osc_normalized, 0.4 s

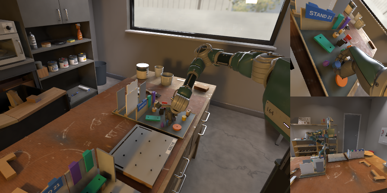R 378 -362 35, 0 0 -100, 7 -100 0, 18, tips 15 29 124, 24 64 126, 6 62 125, -10 40 58, -21 39 53. Base. Camera 536 458 656, -2 -87 -49, -100 1 2

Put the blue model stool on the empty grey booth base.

[0.056, 0.251, 0.177, -0.004, -0.010, 0.259, 0.92, -0.002, -0.024, 0.010, 0.001, 0.015, 0.007, 0.001, 0.019, 0.006, 0.001, 0.005, -0.010, -0.002, 0.006, -0.006, 0.000, 0.000, 0.000]
